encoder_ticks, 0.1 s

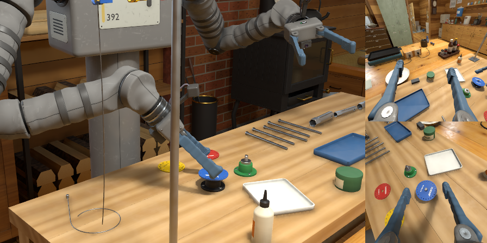R joints 31 37 -62 125 60 -70 -155, 409 23 69, 28 63 -72, 91 -41 0, 92. L joints -39 37 47 139 -110 50 -48, 417 400 283, 90 -34 -26, -40 -89 -20, 124. Camera 1202 -633 526, -76 56 -33, 59 81 2
2399,2466,1342,3471,2733,1255,286,92,1604,2471,2588,3625,797,2615,1504,124

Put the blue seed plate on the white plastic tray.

2391,2436,1329,3430,2705,1274,270,82,1604,2471,2588,3625,796,2615,1505,124
